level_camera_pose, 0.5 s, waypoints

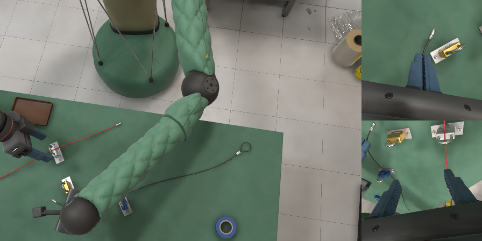R -375 879 193, 40 90 -15, -42 32 85, 70. L -323 968 31, -45 89 11, 25 1 97, 2. Camera 1034, 1 96 30, 100 -1 0
R406720298540590485458532585070 L419742258455589511525501597002

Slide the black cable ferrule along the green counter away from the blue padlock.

R428726276540590485458532585070 L459733268455589490485504599000
